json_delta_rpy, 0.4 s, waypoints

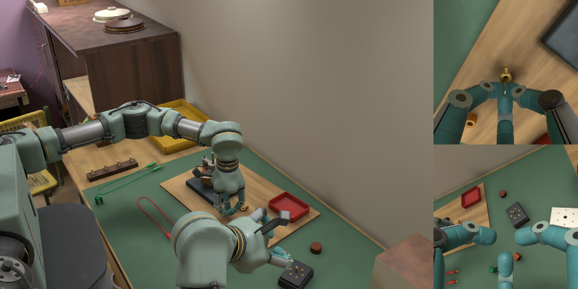R 519 -270 228, 71 34 -62, -33 -61 -72, 24, tips 0 -20 133, 17 10 132, -17 10 132. L 587 70 40, 0 1 -100, 18 98 1, 0, tips 0 7 146, 8 -5 146, -4 -3 145. Base. Camera 201 -777 804, 34 79 -51, 91 -41 -4

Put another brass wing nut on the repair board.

{"right": {"position": {"x": 0.0, "y": 0.1, "z": 0.0}, "rotation": {"roll": 0.0, "pitch": -0.1, "yaw": 0.0}, "thumb": {"thumb_x": 0.0, "thumb_y": 0.5, "thumb_z": 0.1}, "index": {"index_x": 0.3, "index_y": 0.1, "index_z": 0.2}, "middle": {"middle_x": -0.3, "middle_y": 0.1, "middle_z": 0.2}}, "left": {"position": {"x": 0.0, "y": -0.4, "z": -8.0}, "rotation": {"roll": 0.5, "pitch": 0.3, "yaw": 0.0}, "thumb": {"thumb_x": 1.0, "thumb_y": -10.9, "thumb_z": -6.0}, "index": {"index_x": -12.1, "index_y": 10.7, "index_z": -9.0}, "middle": {"middle_x": 7.0, "middle_y": 5.0, "middle_z": -4.0}}}
